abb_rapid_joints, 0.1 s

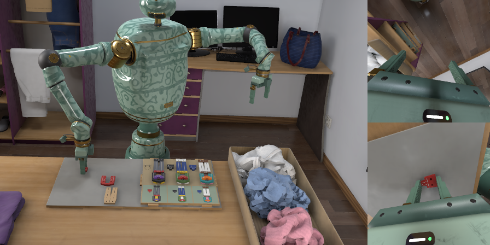R joints 51 102 -106 115 76 -40 -13, 168 -514 25, -1 0 -100, -75 67 0, 37. L joints 107 61 -108 105 124 -98 73, 456 326 239, 0 0 -100, 0 100 0, 110. Torso joints 381. Base. Camera 1563 -1374 1042, -62 65 -43, 71 71 6
T_ROB_R: MoveAbsJ [51.5,101.6,-106.1,114.6,76.2,-39.7,-13.4], vmax, fine, tool0;
T_ROB_R: g_MoveTo 37.3;
T_ROB_L: MoveAbsJ [106.7,60.5,-107.6,104.6,123.5,-97.7,72.8], vmax, fine, tool0;
T_ROB_L: g_MoveTo 110.0;
Set_torso [381.0];
Set_base [0.0,0.0,0.0];

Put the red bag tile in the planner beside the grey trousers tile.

T_ROB_R: MoveAbsJ [51.5,102.7,-105.3,115.7,77.1,-40.6,-13.9], vmax, fine, tool0;
T_ROB_R: g_MoveTo 32.7;
T_ROB_L: MoveAbsJ [106.7,60.6,-107.6,104.7,123.5,-97.7,72.8], vmax, fine, tool0;
Set_base [-0.1,-0.1,0.0];
